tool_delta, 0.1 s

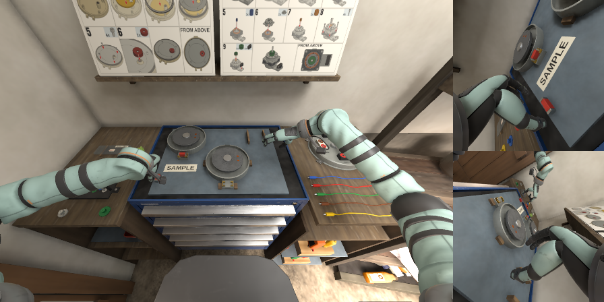R 186 420 433, -20 92 34, -98 -21 -1, 54, tips 13 6 104, 17 72 105, 4 72 105. L -278 478 343, -30 95 1, -5 0 -100, 35, tips 13 -6 105, 13 -72 106, 5 -37 62. Base. Head 0 45. Camera 542, 0 73 69, 100 0 0

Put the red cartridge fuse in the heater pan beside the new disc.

R500500500500500500501t500500500i500500500m500500500 L501500503500500501499t500498500i500502500m500500500 B500500500
